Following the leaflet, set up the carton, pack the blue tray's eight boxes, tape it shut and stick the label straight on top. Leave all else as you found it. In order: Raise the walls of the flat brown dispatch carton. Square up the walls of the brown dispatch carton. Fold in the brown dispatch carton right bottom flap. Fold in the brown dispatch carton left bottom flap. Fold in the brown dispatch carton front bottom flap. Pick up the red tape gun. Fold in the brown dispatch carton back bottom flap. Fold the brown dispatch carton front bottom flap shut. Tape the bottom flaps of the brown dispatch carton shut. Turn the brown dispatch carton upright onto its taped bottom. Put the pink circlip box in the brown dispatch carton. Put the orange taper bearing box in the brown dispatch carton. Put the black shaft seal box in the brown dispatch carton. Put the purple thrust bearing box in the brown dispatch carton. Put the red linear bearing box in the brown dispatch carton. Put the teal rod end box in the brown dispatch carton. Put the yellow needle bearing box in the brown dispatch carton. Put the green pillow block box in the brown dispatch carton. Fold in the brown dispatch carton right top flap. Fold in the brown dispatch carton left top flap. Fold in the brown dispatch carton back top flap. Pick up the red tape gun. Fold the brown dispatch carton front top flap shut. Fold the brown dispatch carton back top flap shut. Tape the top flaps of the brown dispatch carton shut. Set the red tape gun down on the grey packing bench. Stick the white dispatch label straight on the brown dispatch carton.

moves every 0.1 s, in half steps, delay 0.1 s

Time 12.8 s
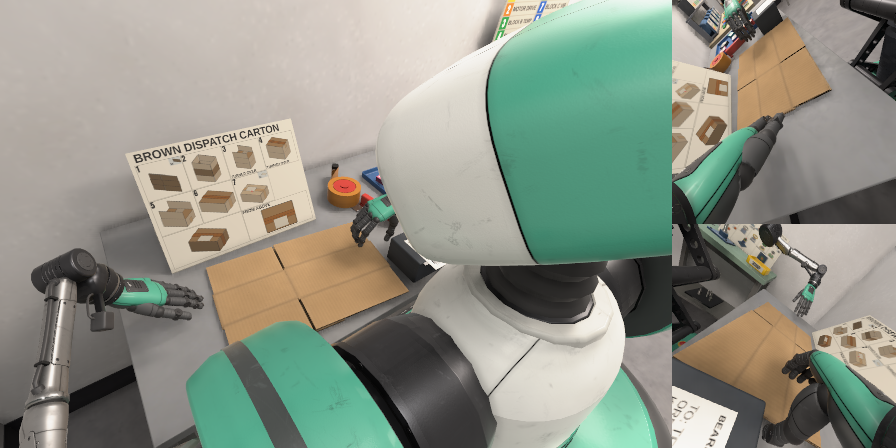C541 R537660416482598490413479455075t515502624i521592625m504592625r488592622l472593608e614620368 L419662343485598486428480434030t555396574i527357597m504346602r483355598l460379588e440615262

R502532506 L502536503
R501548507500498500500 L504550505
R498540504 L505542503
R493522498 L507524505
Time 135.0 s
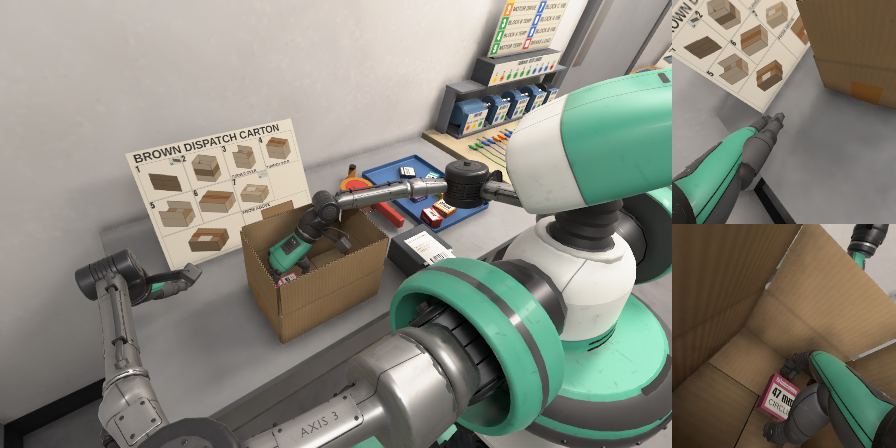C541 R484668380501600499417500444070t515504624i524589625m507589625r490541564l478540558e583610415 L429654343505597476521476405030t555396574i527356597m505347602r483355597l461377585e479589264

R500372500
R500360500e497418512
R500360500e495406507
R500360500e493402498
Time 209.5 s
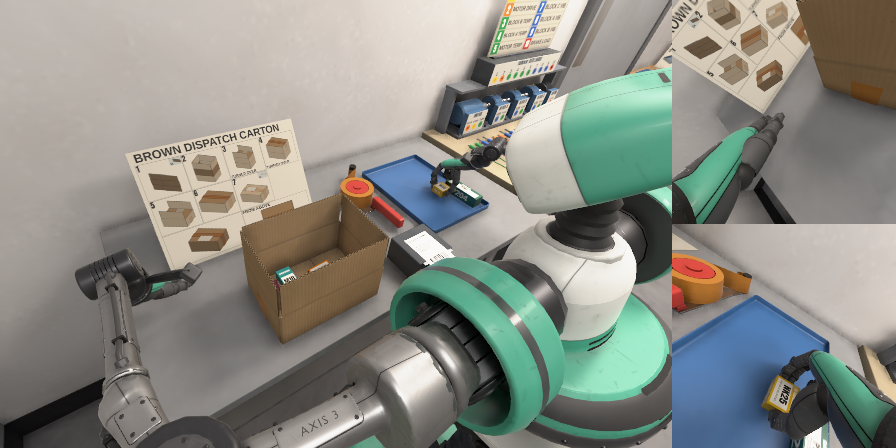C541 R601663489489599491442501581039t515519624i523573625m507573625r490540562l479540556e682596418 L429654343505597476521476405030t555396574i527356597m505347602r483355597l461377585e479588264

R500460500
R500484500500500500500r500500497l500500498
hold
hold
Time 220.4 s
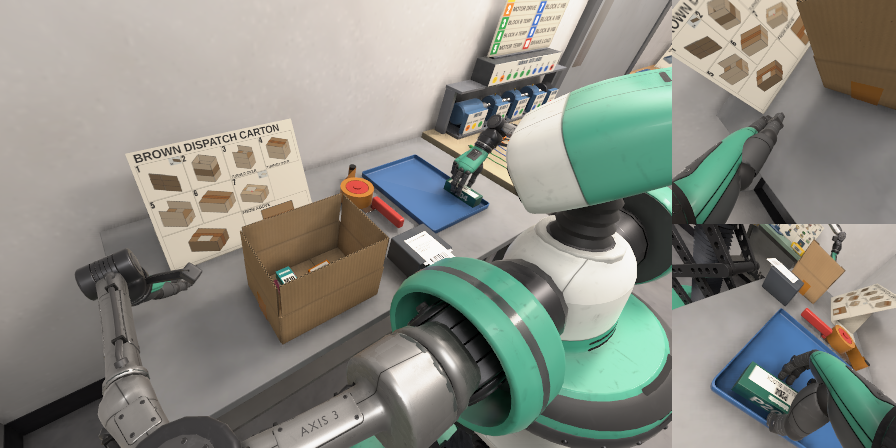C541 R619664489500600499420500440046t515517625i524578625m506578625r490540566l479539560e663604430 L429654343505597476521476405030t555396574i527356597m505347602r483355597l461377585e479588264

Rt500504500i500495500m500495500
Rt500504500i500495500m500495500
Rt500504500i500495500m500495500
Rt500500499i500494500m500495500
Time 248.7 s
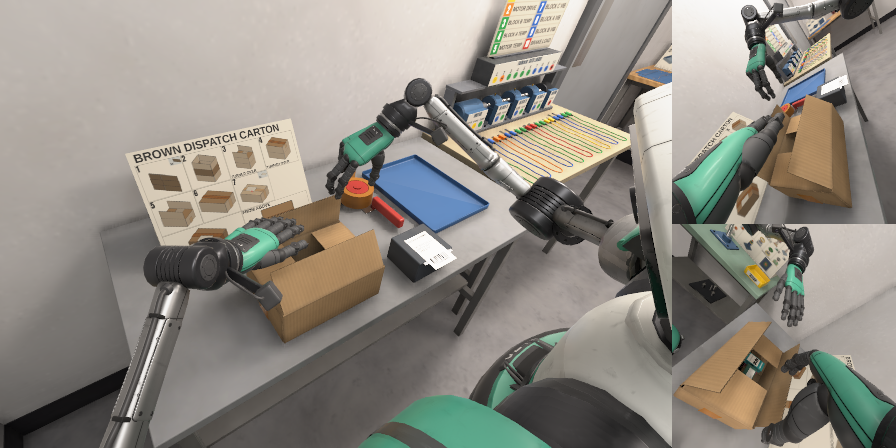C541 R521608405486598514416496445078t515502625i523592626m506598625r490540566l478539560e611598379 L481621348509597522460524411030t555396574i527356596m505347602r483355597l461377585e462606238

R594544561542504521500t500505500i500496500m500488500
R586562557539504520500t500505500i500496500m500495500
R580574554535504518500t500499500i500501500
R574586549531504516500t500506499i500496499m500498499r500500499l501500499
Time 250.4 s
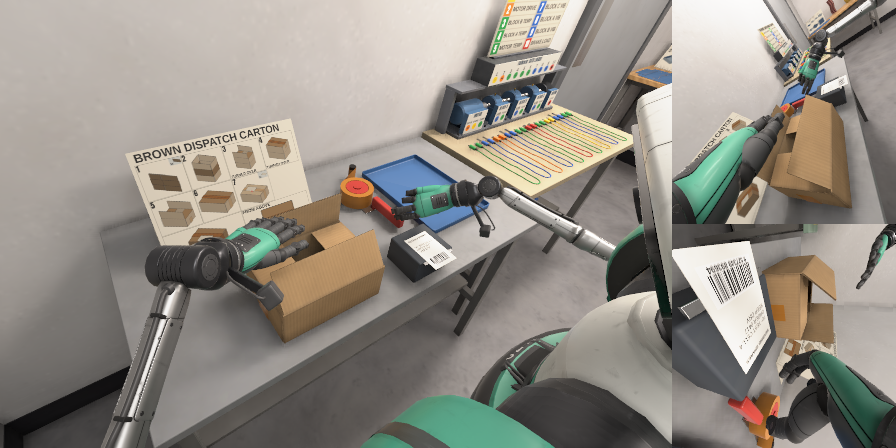C541 R560647433463564567412500452055t515512624i523582625m506582625r490540566l479539560e654613355 L481621348509597522460524411030t555396574i527356596m505347602r483355597l461377585e462606239

B530493500
B534492500
B534492500
B531493500
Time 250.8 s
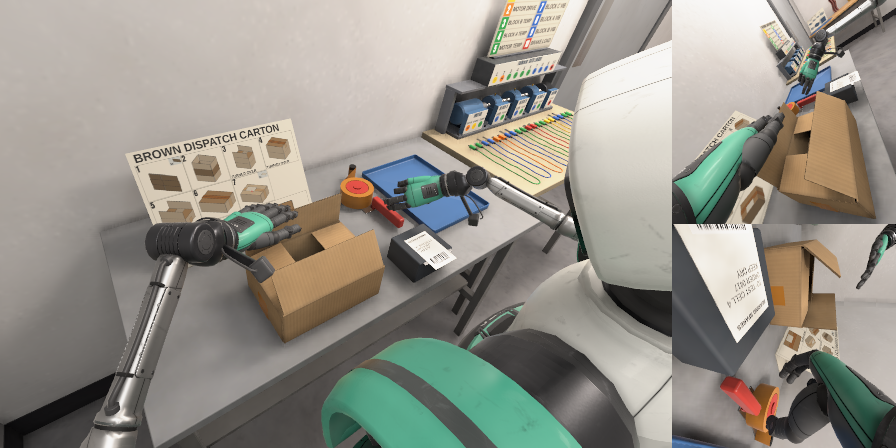C541 R555647445463564567412500452055t515512624i523582625m506582625r490540566l479539560e650613366 L476621360509597521460523411030t555396574i527356596m505347602r483355597l461377585e457606250

B524495500
B515497500
hold
hold
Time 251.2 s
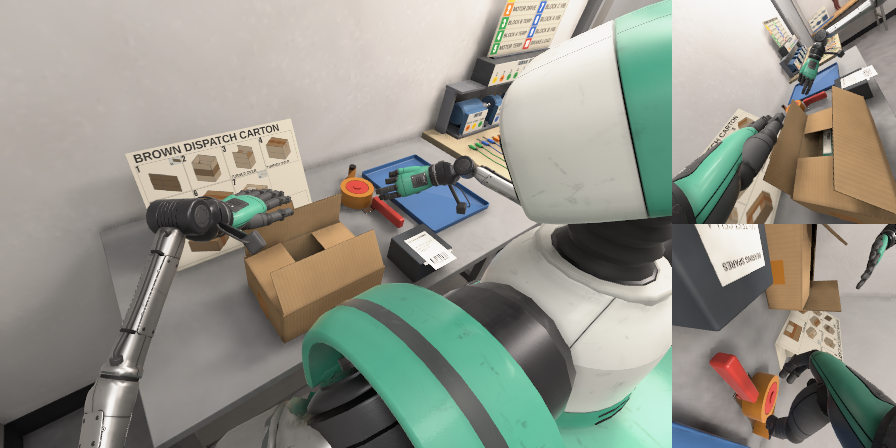C541 R551647455463565567412500452055t515512624i523582625m506582625r490540566l479539560e646613376 L472621370509597521460523411030t555396574i527356596m505347602r483355597l461377585e453606260

hold
hold
hold
hold
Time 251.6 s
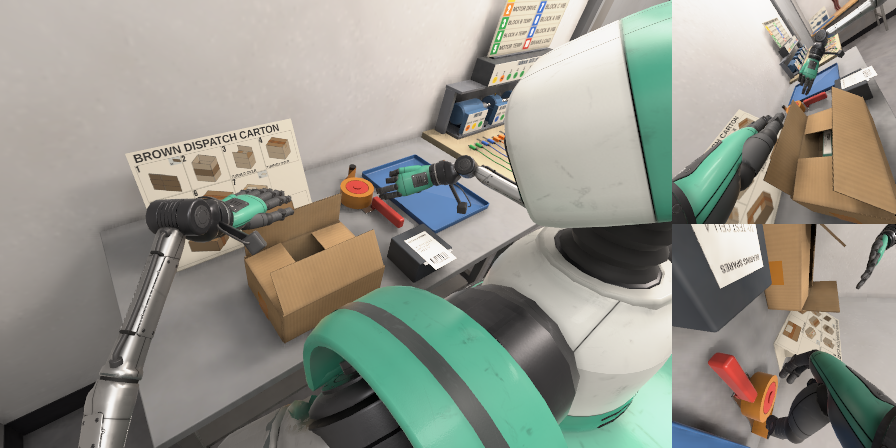C541 R551647455463564567412500452055t515512624i523582625m506582625r490540566l479539560e646613376 L472621370509597522460523411030t555396574i527356596m505347602r483355597l461377585e453606260

hold
hold
R500524497
R499552498
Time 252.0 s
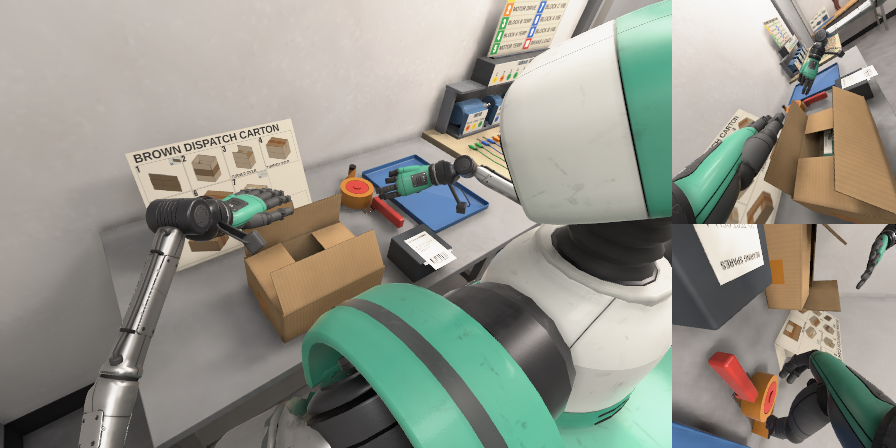C541 R551647455463564567412500452055t515512624i523582625m506582625r490540566l479539560e646614376 L472621370509597522460523411030t555396574i527356596m505347602r483355597l461377585e453606260

R499568498
R500564500
R500558500
R500548497
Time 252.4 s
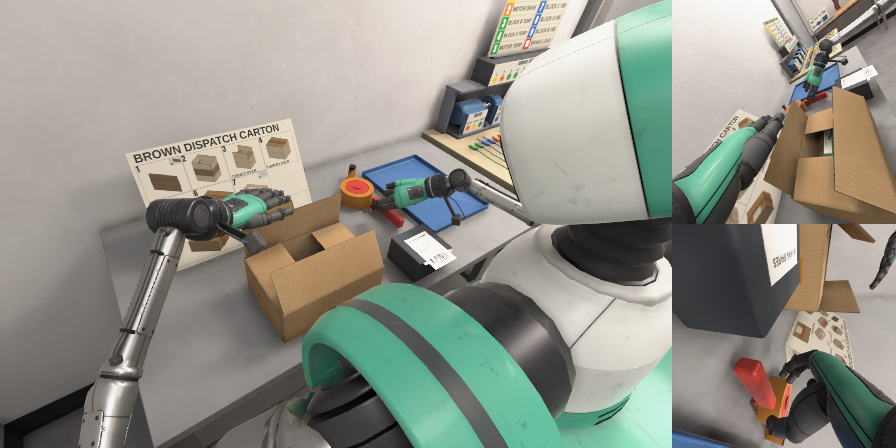C541 R551659455463564567412500452055t515512624i523582625m506582625r490540566l479539560e643618374 L472621370509597522460523411030t555396574i527356596m505347602r483355597l461377585e453606260

R500528497
R500510500500502500500
hold
Rt500503500i500497500m500498500
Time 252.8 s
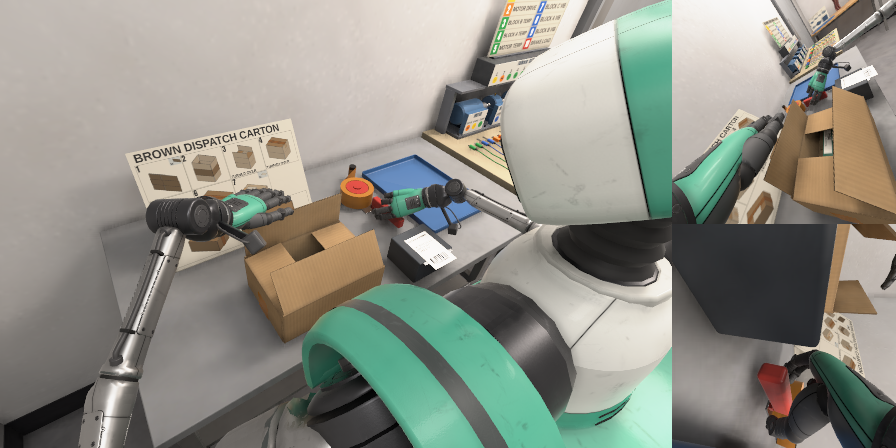C541 R551666455464564567412500452055t515512624i523582625m506582625r490540566l479539560e641620372 L472621370509597522460523411030t555396574i527356596m505347602r483355597l461377585e453606260

Rt500505500i500495500m500495500
Rt500505500
Rt500504500i500495500m501495500
Rt500504500i500495500m501496500
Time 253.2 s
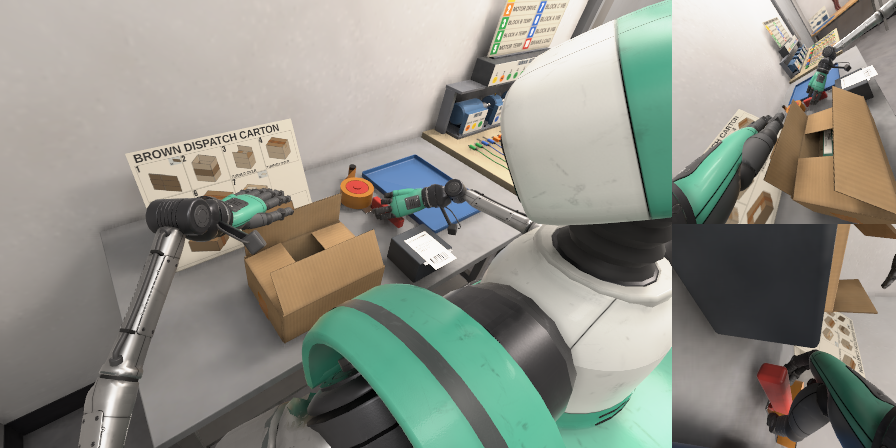C541 R551666455464564568412500453047t515516624i523578625m506578625r490540566l479539560e641620372 L472621370509597522460523411030t555396574i527356596m505347602r483355597l461377585e453606260

Ri500495500m500496500
Rt500504500i500495500m500495500
Ri501496500m500496500
Rt500504500i501496500m500496500
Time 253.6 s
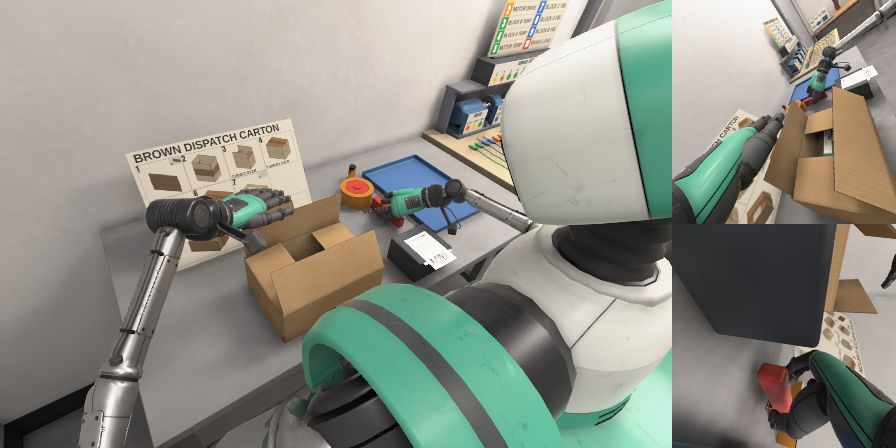C541 R551666455464564568412500453035t515521624i523571625m506571625r490540566l479539560e641620372 L472621370509597522460523411030t555396574i527356596m505347602r483355597l461377585e453606260

Rt500504500i500495500m500496500
Rt500504500i500495500m500496500
Rt500504500i500495500m500496500
Rt500504500i500495500m500496500
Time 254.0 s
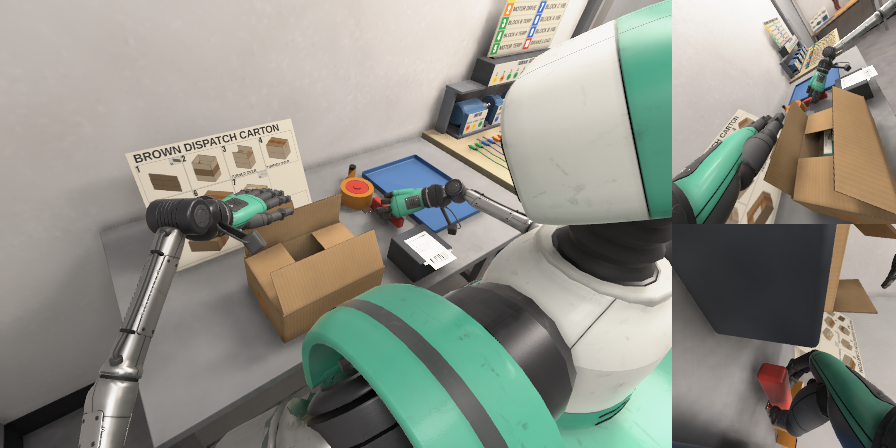C541 R551666455464564568412500453027t515525624i524566625m506567625r490540566l479539560e641620372 L472621370509597522460523411030t555396574i527356596m505347602r483355597l461377585e453606260

Rt500504500i500495500m500495500
Rt500504500i499500500m500495500
Rt500503499i499498499m500499499
Rt501512497i499494498m499496498r500500498l500501498
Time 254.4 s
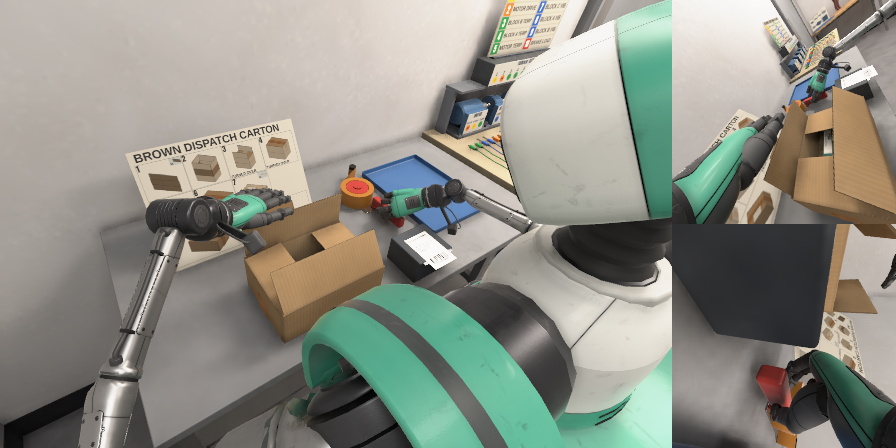C541 R551665455464564568412500452020t515528625i524563626m507563626r490540566l479539560e641620372 L472621370509597522460523411030t555396574i527356596m505347602r483355597l461377585e453606260

Rt502520494i499490497m499492496r500500497l500500497
Rt502522493i499489497m499490496r500500497l501500497
Rt502522492i498488496m500489495r500500497l501500497
Rr500500497
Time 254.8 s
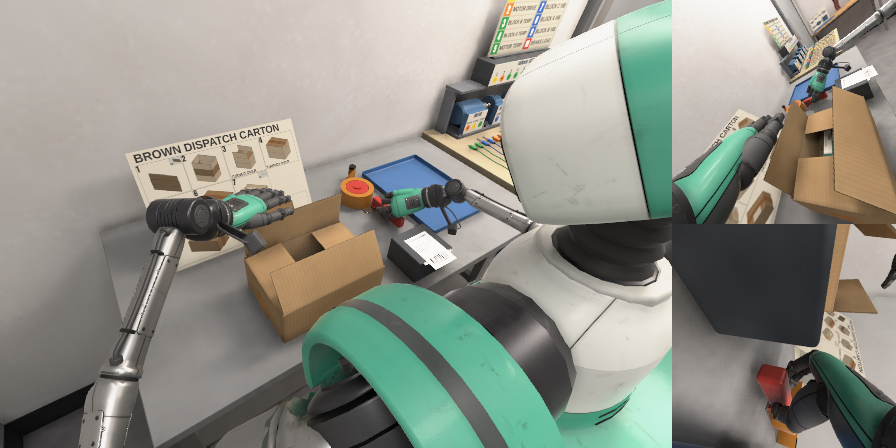C541 R551666455464564568412500452017t515530624i524561625m506563625r490540563l479539557e641620372 L472621370509597522460523411030t555396574i527356596m505347602r483355597l461377585e453606260

Rr500500497l500500498
Rm499489496r500500497l500500498
R500494500
R498468504r500501497l500501498
R494438512
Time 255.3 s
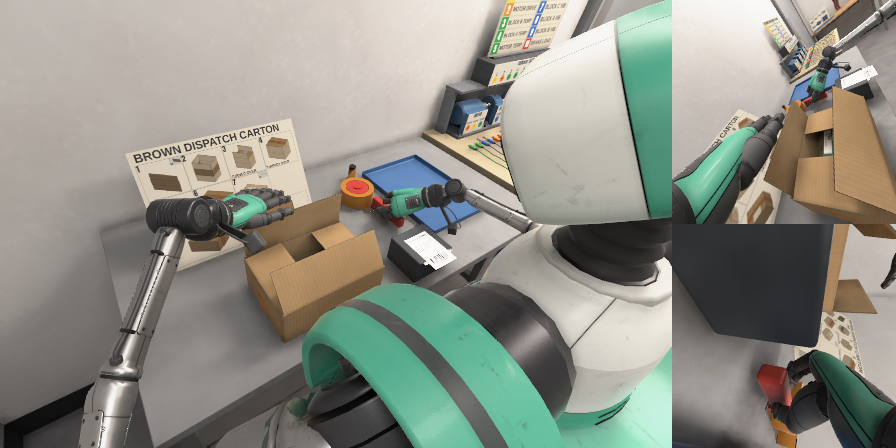C541 R551665455464564567412500452017t515530624i523561625m506563625r490540559l479539553e641620372 L472621370509597522460523411030t555396574i527356596m505347602r483355597l461377585e453606260

R492420519
R489418521t505521493m499487493r500501499l500501499
R485422527
R484424531
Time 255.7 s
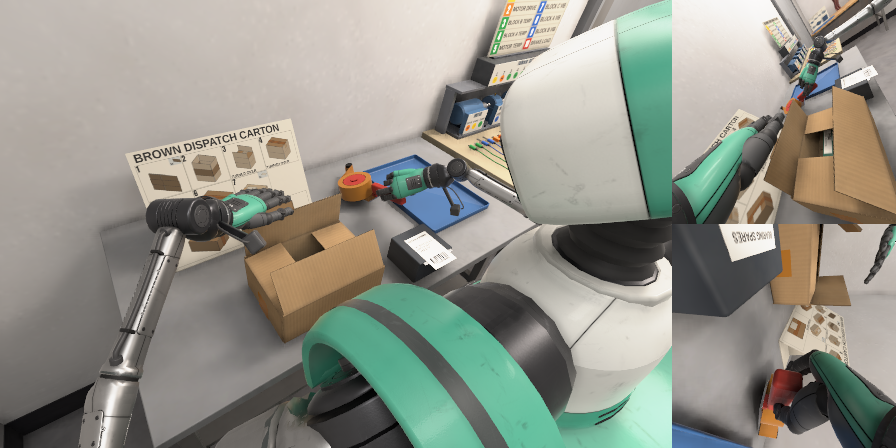C541 R549649459464565567412501452017t512531624i523560625m506564626r490541557l478541552e642616377 L472621370509597522460523411030t555396574i527356596m505347602r483355597l461377585e453606260

R482428535t507521494m499486494r499501499l500501499
R480432536
R485434527494502499500
R495432509486502496500
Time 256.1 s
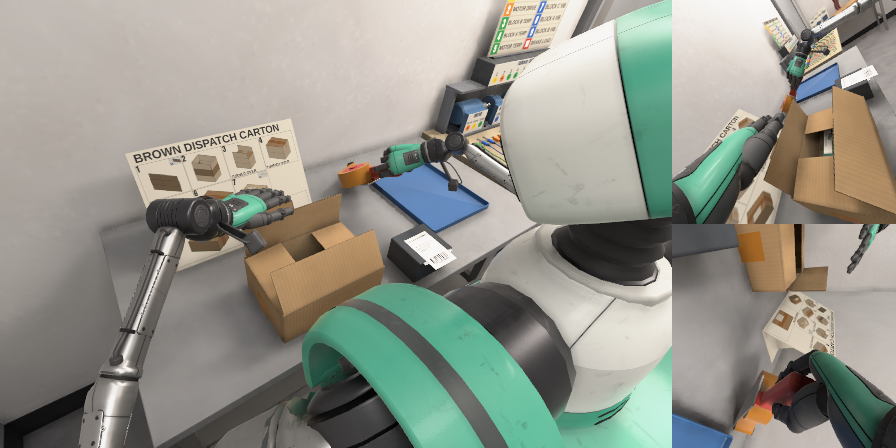C541 R545635466464565567412500452017t514530624i523560625m506563626r490542556l478542551e637612384 L472621370509597522460523411030t555396574i527356596m505347602r483355597l461377585e453606260

R505434491479500489500
R514438476470500485500
R516442469468500485500
R515446470468500485500
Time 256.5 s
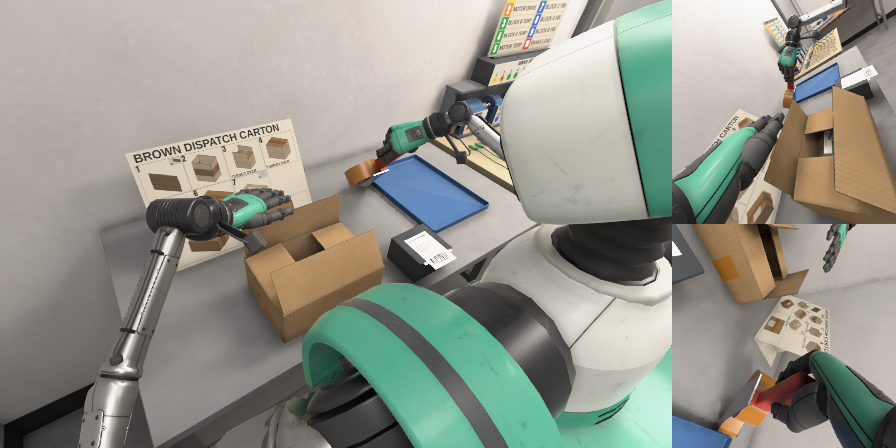C541 R546623463471579554412500453017t516530624i523560625m506562626r490542556l478542551e634605391 L472621370509597521460523411030t555396574i527356596m505347602r483355597l461377585e453606260

R515452473468500482500
R515456473468500482500
R513462474466500483500t501522492m500490495r500501500
R513466477470500485500
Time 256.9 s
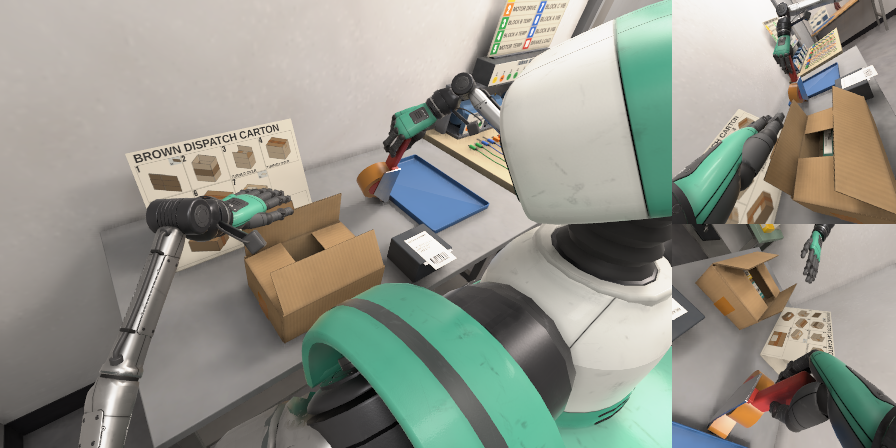C541 R550614457482592534412500452017t518530625i523561625m506561625r490542556l478542551e630598396 L472621370509597521460523411030t555396574i527356596m505347602r483355597l461377585e453606260

R508478484481500489500
hold
hold
hold
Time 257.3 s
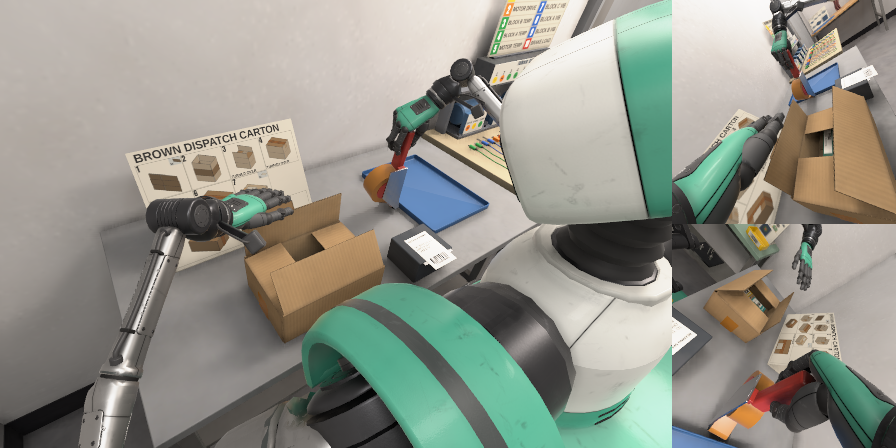C541 R551611454488597523412500452017t517530624i524561625m506562625r490543556l478542551e626595399 L472621370509597522460523411030t555396574i527356596m505347602r483355597l461377585e453606260

R501476502489500496500t501529488i498484494m499486492
R500456503479500489500t501531487i497483494m499485492
R495442504473500485500
R494448502474502487500t501531486
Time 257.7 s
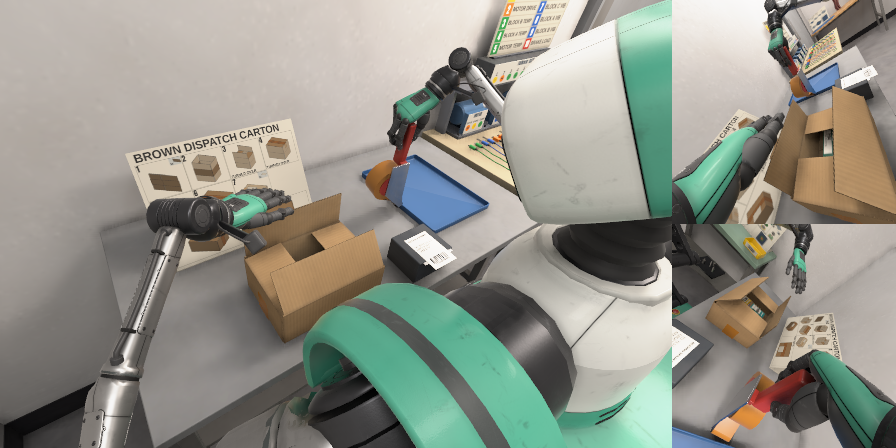C541 R551606454493599513412500452016t517531624i523562626m506562625r490543556l478542551e621592401 L472621370509597521460523411030t555396574i527356596m505347602r483355597l461377585e453606260

R498464501484500492500
R502484499495500497500
Rt501530487i498481493m499484492
hold
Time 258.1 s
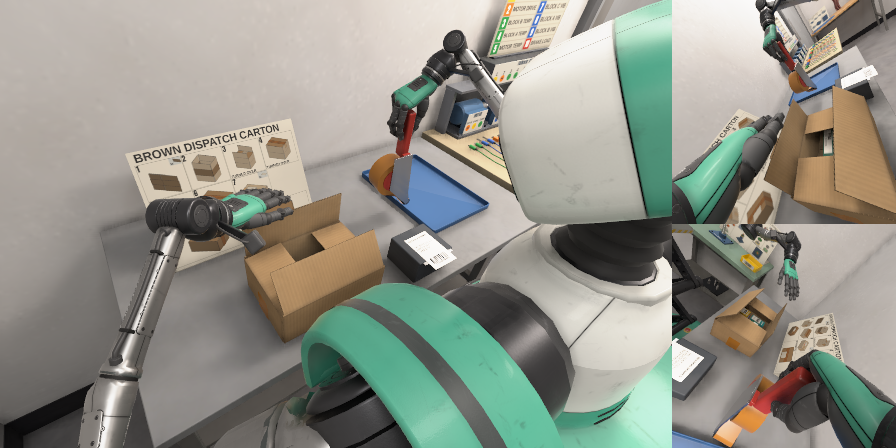C541 R551601454498600503412500452016t517531624i523562626m506562625r490543556l478542551e613585404 L472621370509597521460523411030t555396574i527356596m505347602r483355597l461377585e453606260

R502494496500500503500 L507500505500498500500
R520480484491498515500 L538508532503486500500
R541464471482494529500e547512491 L573514560506474498500
R554456465476494537500e563510486 L595514575506470498500
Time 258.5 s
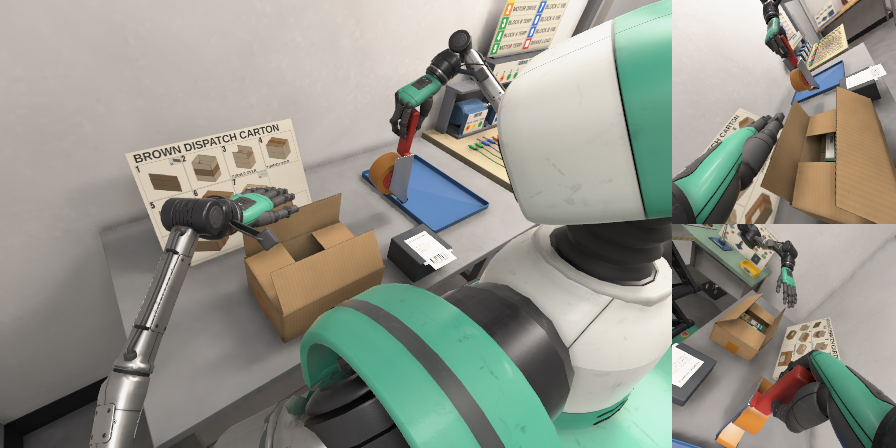C541 R553598452492600499413492452016t517531624i523562626m504562625r490543556l478542551e615586404 L477622374508597523466524409030t555396574i527356596m505347602r483355597l461377585e454607262

R556456464474494538500t500530487m501484492e562508485 L600514579507468499500
R552456462474494538500 L597514579507466499500
R549458462474494538500 L592514575509468498500
R547458463474494538500 L571512558507474499500
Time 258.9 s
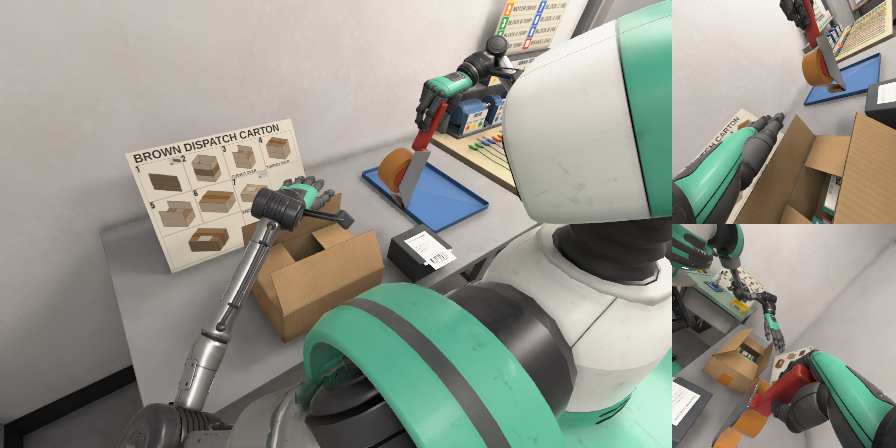C541 R563589444466592482421461452016t516531624i523562626m506562625r490543556l478542551e628589401 L497626391504596528488528405030t555396574i527356596m505347602r483355597l461377585e462618279

R549458462474492538500 L548512538506482501500
R549458462473492539500 L525532519
R546460461474492538500 L509556505
R536468469478494530500 L502556499
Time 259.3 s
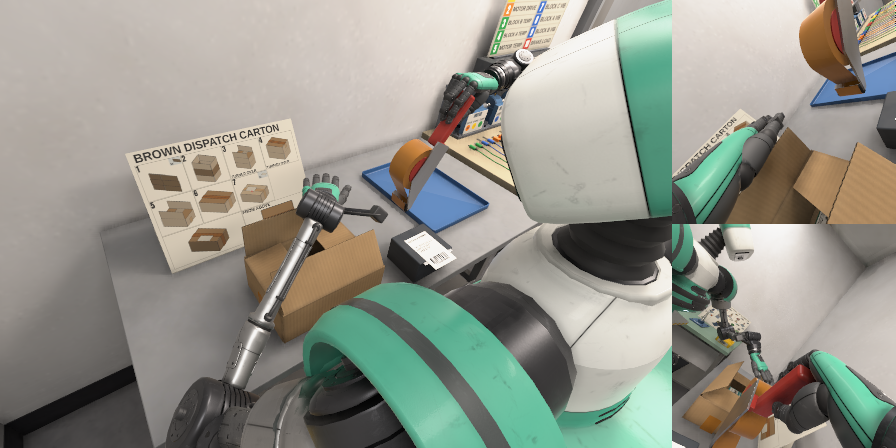C541 R572581435444575465438434458016t514531624i523561626m507563626r490543556l478542551e636594396 L506631398501595530498530405030t555396574i527356596m505347602r483355597l461377585e471624289

R524478479485496520500 L499542496
R513488490491498512500 L509522485
L519510472
L526508465i500501501
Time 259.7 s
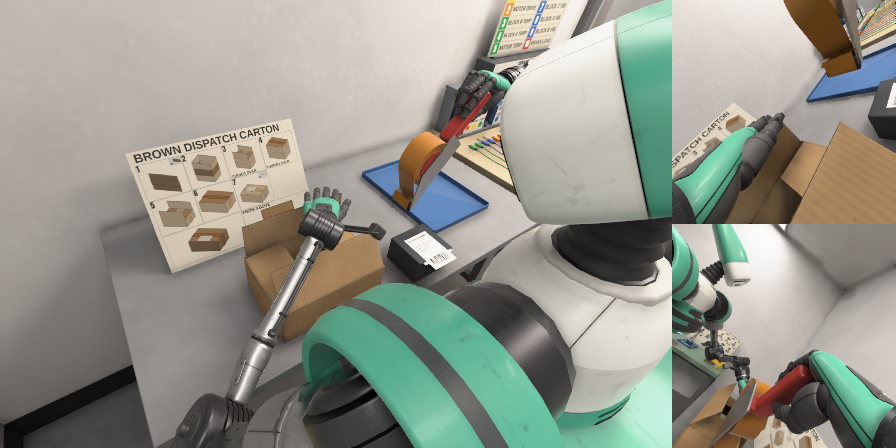C541 R577577432437565458447424462016t513531624i523560626m507563626r490543556l478542551e639598392 L507638396501595531498531405030t555396574i526356596m505347602r483355597l461377585e473627285

L524510463
R500496497497500502500 L523514464
Rt505530487i498484493m499482490e504496499 L523520464
L522526467i503504505
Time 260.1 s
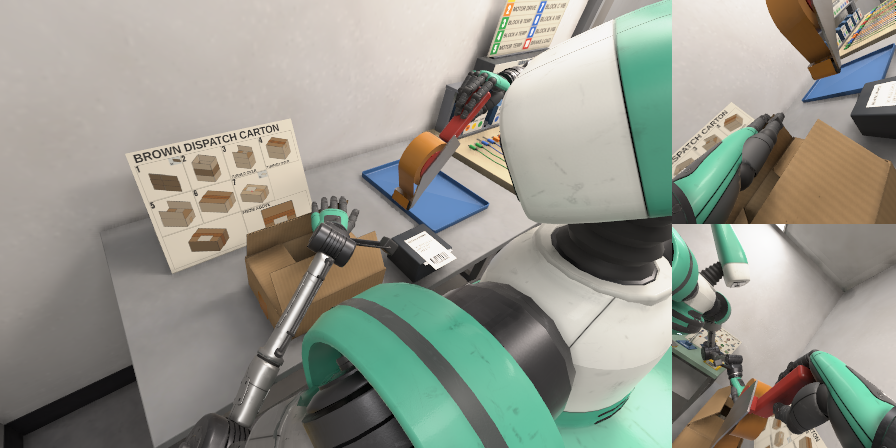C541 R576577431437565457447424463016t513531624i523560626m507563626r490543556l478542551e639598392 L511640389501595532499532405032t555396574i526352591m505347602r483355597l461377585e475629280

L519534470498500501500
Rt506531488 L511546481498500501500i502506508
R498498501 L502556493498502501500i502508510
L499566498497502500500i502509512m500502503r500501501
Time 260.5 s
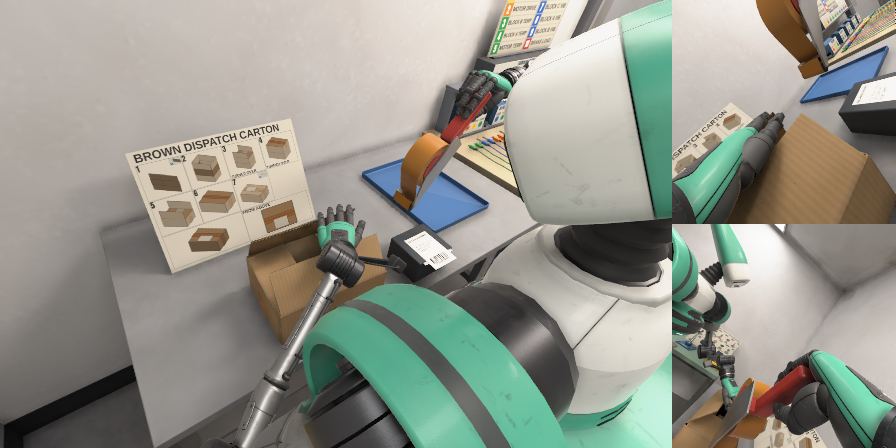C541 R577577431436565458447424463016t513530623i524559625m509563626r490543556l478542551e640597392 L515644385500593536499536407035t555396574i527350587m505344598r483354596l460376584e477630273

Rt507531487 L497576502494500499500i502510513r500502502l499502502
L496590501t500500501i502512515r499502503l499502503
L495586504490500500500t500500501i499512515m499505506r499502503
L495568504494500502500t502502502i498511512r500500501
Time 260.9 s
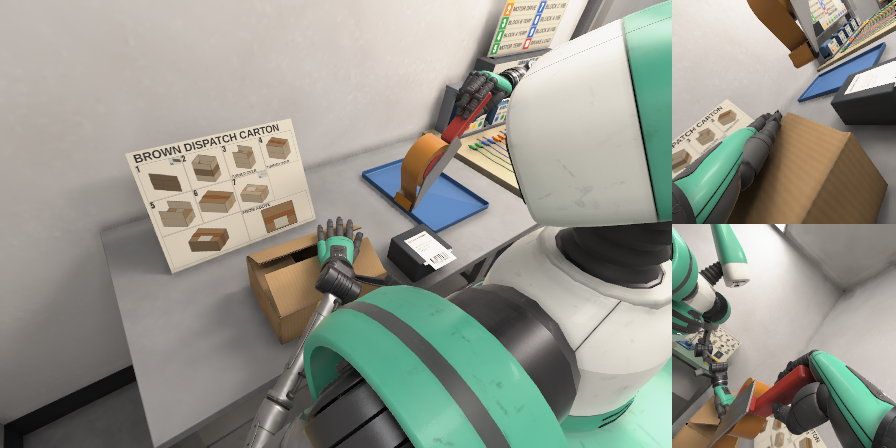C541 R577577431436565458447424463016t514530623i524560625m509563626r490543556l478542551e639597392 L515655385501592539499539408028t552394573i530356596m505346601r482355597l460377585e479632268

L497558500497500502500t504503502i497509509m500501501
Rt507531488 L496548501t504503502m500499499r500500499l500500499
Lt503502502i497511512r500498498
Lt501502503i496511512r500500499l500500499
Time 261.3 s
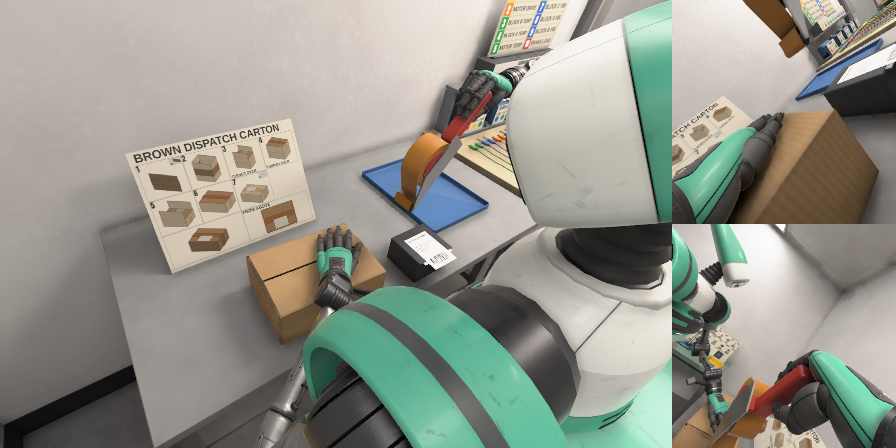C541 R577576431436565458447424463016t515530624i524560625m509563626r490543556l478542551e639597392 L515662385502591542498542409029t554395573i529357597m504346601r482355598l460378585e481633265

Lt502502503
Lt504502502i495510510
Li495509509
R499500506 Lt504502502m501501501r500499498
R498500507t506531488 Li494508508
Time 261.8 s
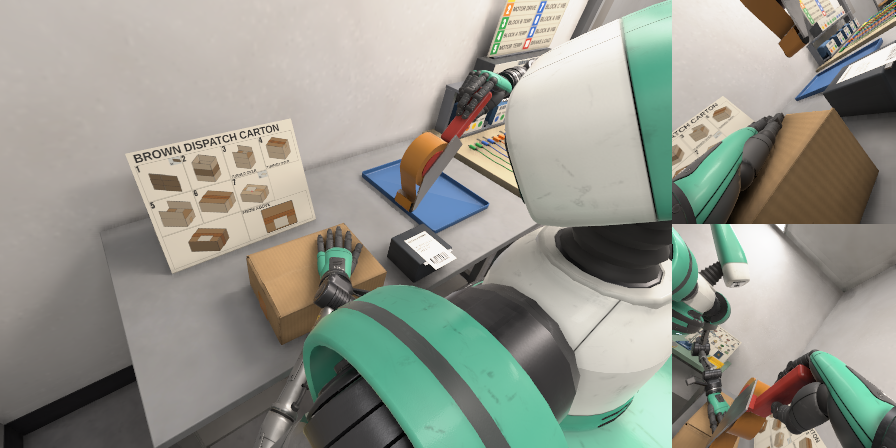C541 R577577431436565458447424463016t516530624i525560626m509562625r490543556l478542551e639597392 L515662386502591542498542409029t554396575i529357598m504346601r482356598l460377585e482633265

Lt504502501r500499497
Lt504502501m501501501r500499497
Lt503502501i494508507r500499497
Lt504502501r500498496
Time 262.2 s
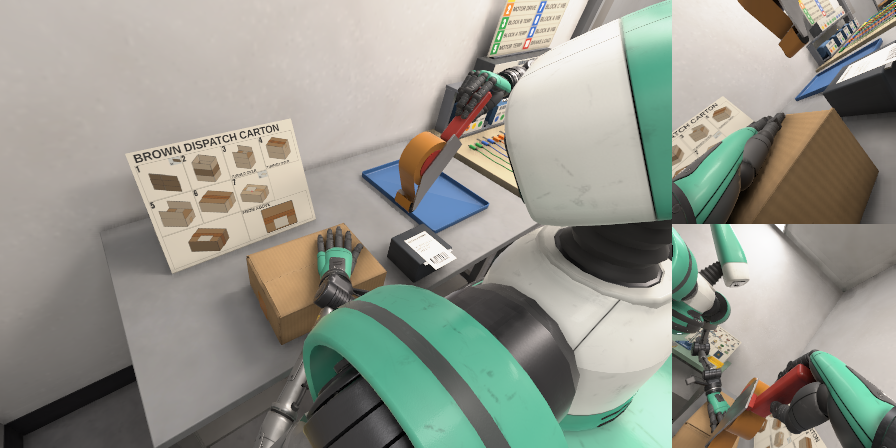C541 R576577431436565458447424463016t517530624i525561626m509562625r490543556l478542551e639597392 L515662386502591542497542409030t556396575i528357598m504346601r482356598l460377585e482633265

R481500489 Lt503502501i494508507r500497495
R447500465497502502500 Li493508507m501502502r500497494
R420500446497504502500 Lt503502501i493508508r501496493
R411498438e500528484 Lr501496492
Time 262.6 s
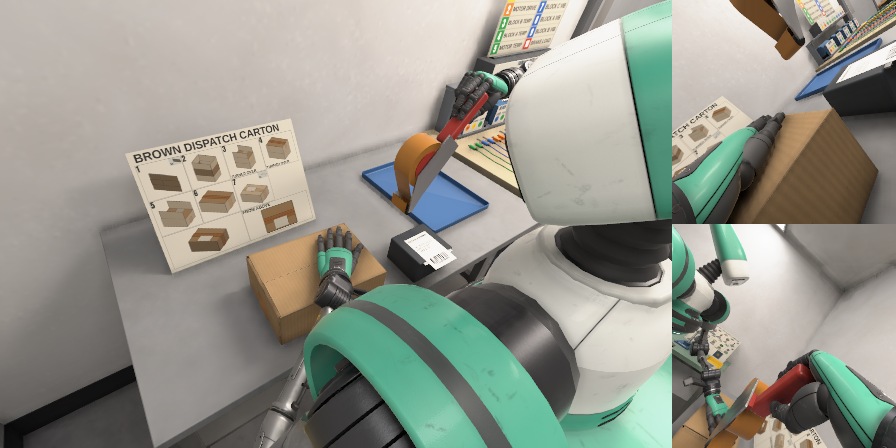C541 R570577427436564458447424464016t518530624i524561626m509561625r490543556l478542551e639601390 L515662386502591542497542409030t556396574i527357597m504346601r482354597l460377585e481633265

R412498440500504503500 Lt503502501m501502503r500497494
R413498441 Li493509509r499499499
R412498440497504502500 Lr499500500
R412498440497506502500 L493518501t502501501
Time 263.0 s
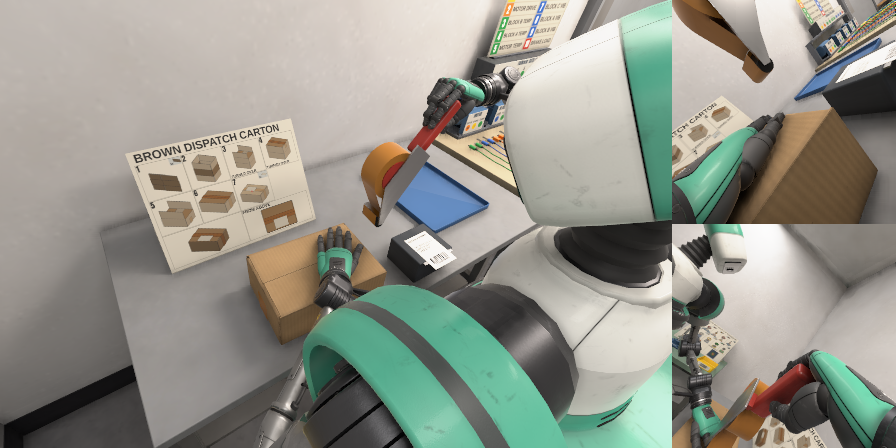C541 R553577415436565460446424464016t518530624i524561626m508561625r490543556l478542551e638605389 L515662386502591542497542409030t556396574i527357596m504346601r483353595l460377585e481633265

R412500440e482516499 Lr500501500
R412500440498504504500 Lt503501501m502503503r500502502
R412498440498506504500 Lr500502502
R412496440t502531488 Lt504502501m502503504
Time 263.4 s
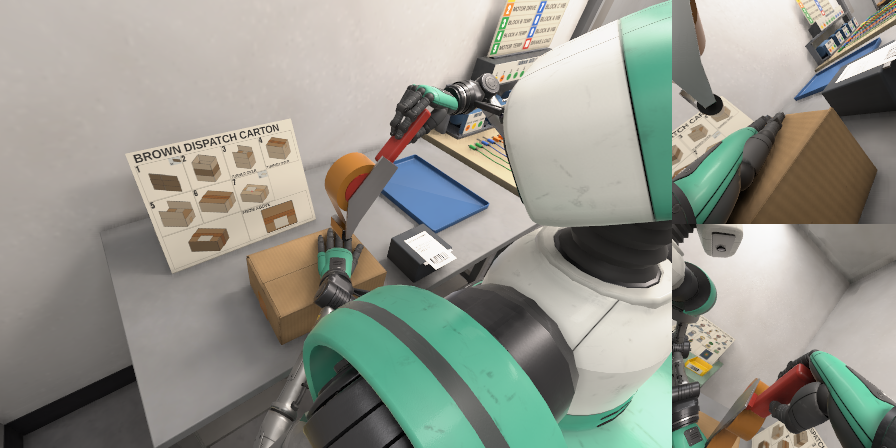C541 R535577402435565461445424466016t519530624i524561626m508561625r490543556l478542551e634608389 L515662385501591542497542409030t556396574i526357596m504346601r482354596l460377585e481633265

R413498441498504504500 Lt502501501i494509510m502504504
R413498441498506504500 Lt503502501r500501501
R410500441500506500500 Lt503502501m502504504
R410500441502504496500e446490522 Lt502501501i494508508
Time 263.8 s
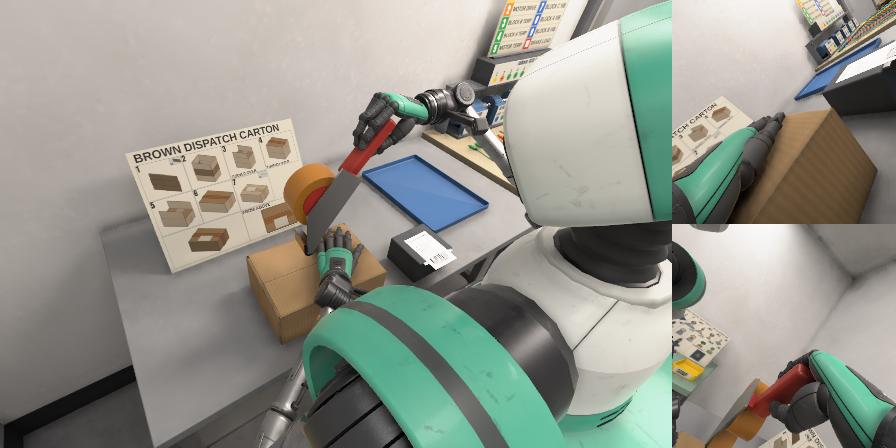C541 R517577389433564463444424468016t518530624i524561626m508561625r490543556l478542551e625610391 L515662386501591542497542409030t556396574i526356597m504346601r482355597l460377585e481633265

R409502442503504495500e439480525 Lr500501501
R408504445505504491500e429476523
R407506446507502487500 Lt502502501i495508508m502504505r500501502
R405508447509502483500t501531487m497484491 Lt501501501
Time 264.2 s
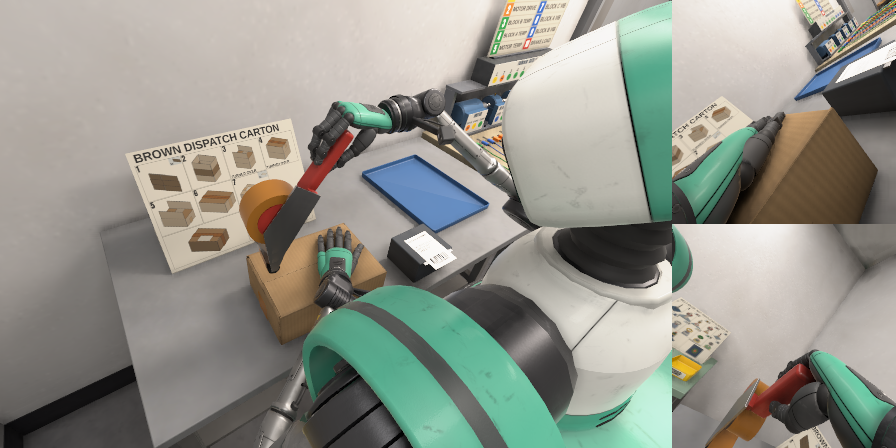C541 R498578377437570466439428467016t518530624i524561626m508561625r490543556l478542551e612607396 L515662386501591542497542409030t557396574i526356597m504346601r482355597l460377585e481633265

R405512447512502480500
R406516449514502479500 Lr500501501
R409524449514502476500
R414536453516502472500 Lt500501502i495508507
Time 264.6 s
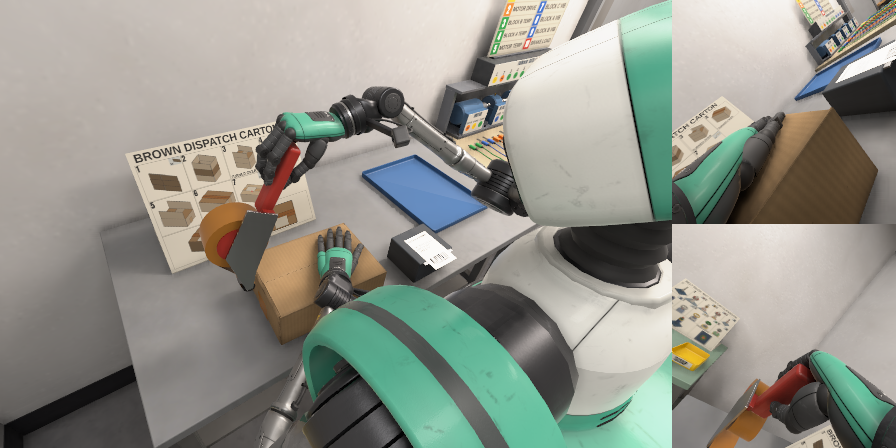C541 R479581365449581473428442461016t517530624i524561626m508561625r490543556l478542551e592599398 L515662386501591542497542409030t557396574i526357597m505346602r482355597l460377585e481633265

R424548458518504471500
R435558462518504471500
R449554471515502473500 Lt502501501i496508508m501504504
R465540482511500481500 Li496509509
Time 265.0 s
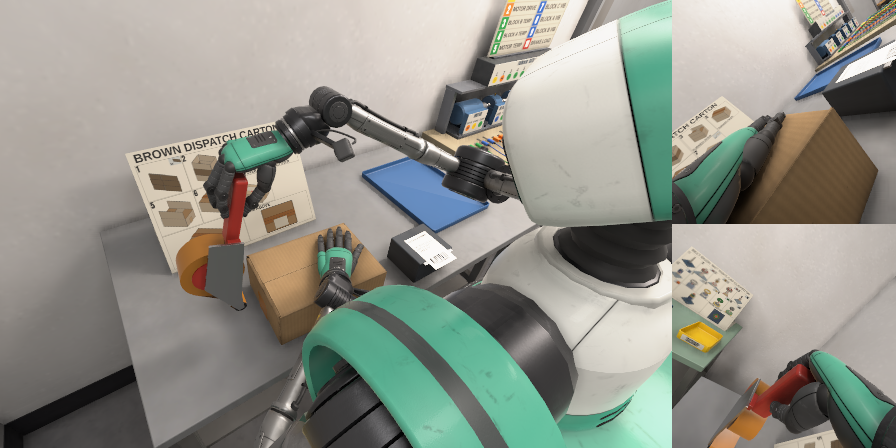C541 R464592356468593483418464456016t517530624i524561626m508561625r490543556l478542551e573590395 L515662386501591542497542409030t557396575i526357597m505346601r482355597l460377585e481633265

R481522492507502489500 Lm501505505
R492508499 Lt502502501
Lt500501501
hold
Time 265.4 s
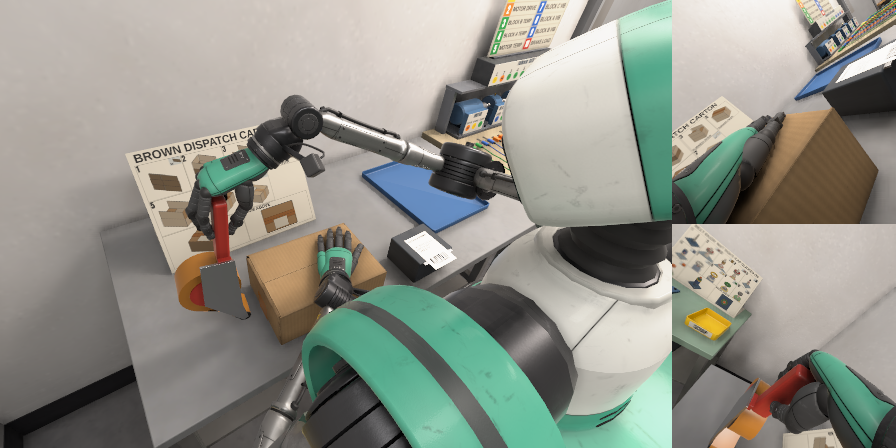C541 R460598353478597489414475455016t517530624i524561626m508561625r490543556l478542551e566587391 L515662386501591542497542409030t557397574i526357597m505346602r482355597l460377585e481633266

R500498503500500500500 Lt500501501r500502501
Rt501531488 Lt501501501
Lt502501501i496508509
R506498508502498496500 Lt503501501r500502503
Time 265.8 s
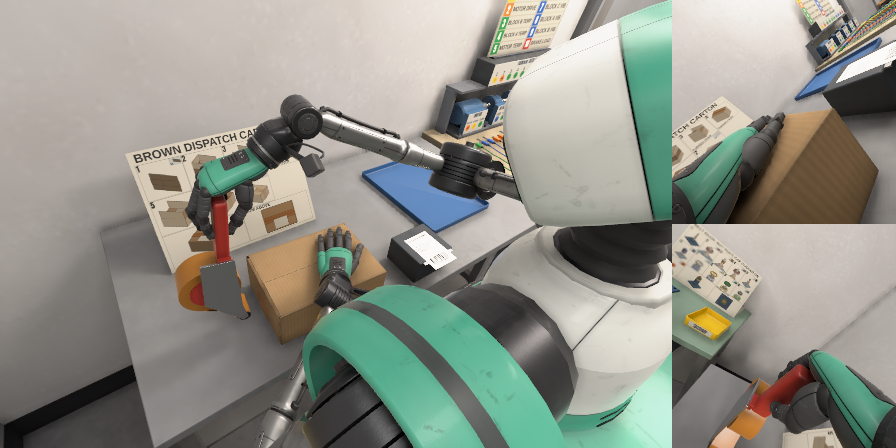C541 R460598353478597489414475455016t517530624i524561626m508561625r490543556l478542551e566587391 L515662386501591542497542409030t556397574i526357597m505347602r482356597l460377585e481633266

R516498518506498488500 Lt500500501i496508508r500502502
R524496524511498481500 Lt498500501i496507507r500502503
R527496527511496479500 Lt500501501i496508508
R525498526510496477500 Lt500501501i496508508m501505505r500501502
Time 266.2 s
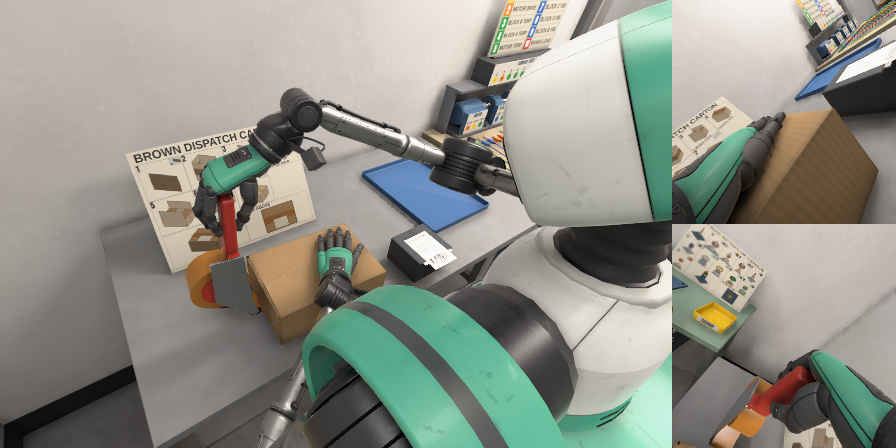C541 R463598356486599493413484453016t517529624i524560625m507561625r490543556l478542551e566584392 L515662386501591542497542409030t557396574i526357597m505347602r482356597l460377585e481633265

R525498526510496477500 Lt499501502
R522498521508498484500t502533486i497486494m498487493
R513498513505500491500 Li496507507m501505506
Lt498500501r500501501
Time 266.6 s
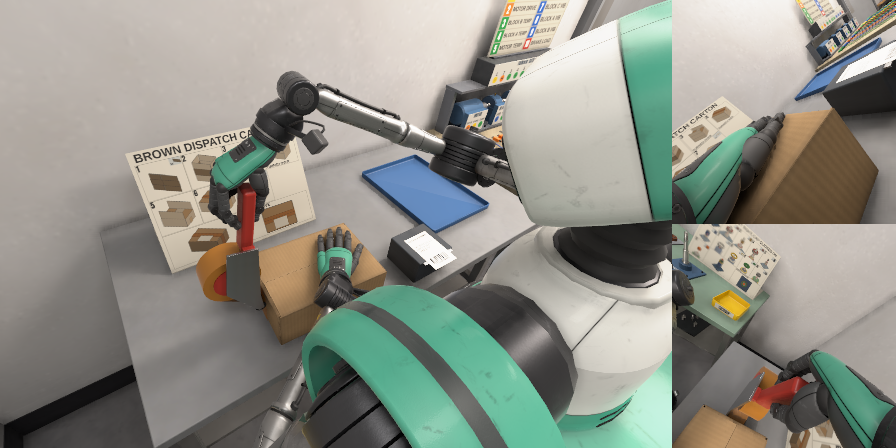C541 R469598360499600499413499450016t516529624i524560625m507561624r490543556l478542551e565580393 L515662386501591542497542409030t556397575i526357597m505347602r482355598l460377585e481633266

R501498504502500496500 Lm500505506
hold
Lt500500501
R501494504
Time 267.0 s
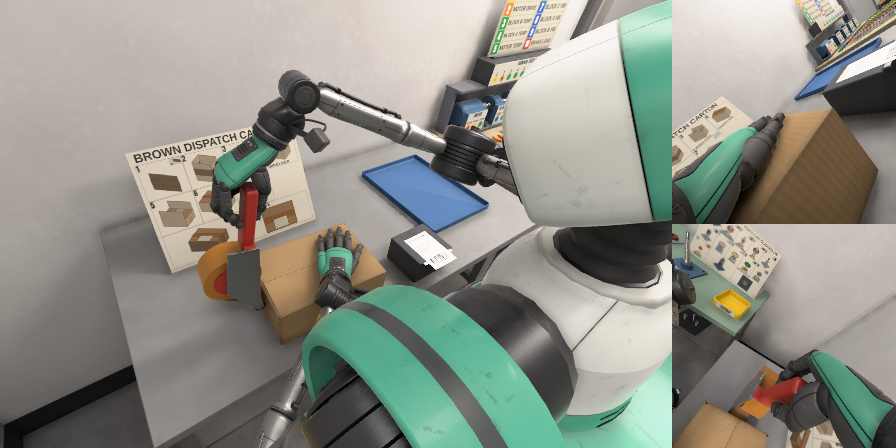C541 R469598361499600499413499450016t516530624i523561625m506561624r490543556l478542551e565580393 L515662386501591542497542409030t555396574i526357597m504346602r482355598l460377585e481633266

R500482503 Lt498500501
R500472503e492470499 Lt498500501i497507507
R498468501
R509468508498500501500
